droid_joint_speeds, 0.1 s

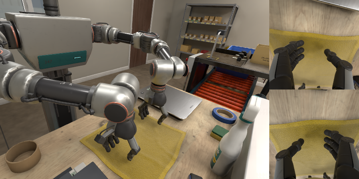R joints 85 12 -90 48 -93 87 29, 687 -91 41, -1 0 -100, -99 -12 1, 58, tips 0 -39 145, 23 36 147, 0 36 147, -23 36 147. L joints 90 21 -100 60 -85 82 46, 660 131 41, 0 0 -100, 99 11 0, 58, tips 0 39 145, 23 -37 147, 0 -37 147, -23 -37 147. Torso joints 710. Camera 912 -320 445, -56 68 -46, 74 67 8

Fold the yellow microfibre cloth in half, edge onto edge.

[-0.09, 0.02, -0.02, 0.01, -0.03, -0.09, 0.00, 0.54, 0.000, 0.000, 0.000, 0.000, 0.000, 0.000, 0.000, 0.000, 0.000, 0.000, 0.000, 0.000, -0.09, -0.03, -0.02, -0.03, -0.04, -0.08, 0.00, 0.54, 0.000, 0.000, 0.000, 0.000, 0.000, 0.000, 0.000, 0.000, 0.000, 0.000, 0.000, 0.000, 0.000]
